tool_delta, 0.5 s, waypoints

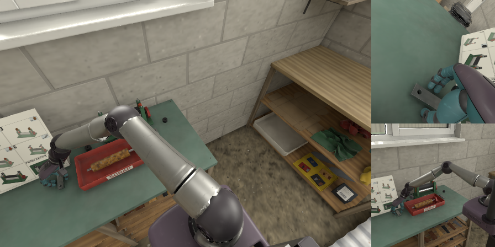R -570 788 307, -1 100 -1, -88 -1 -47, 38, tips 16 20 124, 24 73 125, 6 73 125, -10 40 66, -21 39 59. Base. Camera 803, 0 78 63, 100 0 0

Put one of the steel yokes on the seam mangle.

R500500502499500502468t500516498i499487499m500486498r500500498l500500498 B500500500
